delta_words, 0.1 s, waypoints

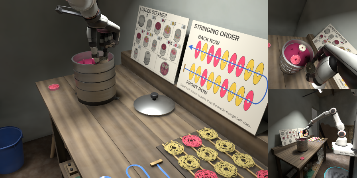R -142 367 1030, 0 100 -1, 38 1 93, 31, tips 21 31 177, 21 102 178, 9 64 89, -15 61 80, -31 59 72. Base. Camera 613, -1 45 89, 100 1 0

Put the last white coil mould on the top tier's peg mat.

R left 1 up 1 away 52 tipaway 1 ccw 3 close 15t501513498i501488498m500500500r500500500l501499501 B499499500
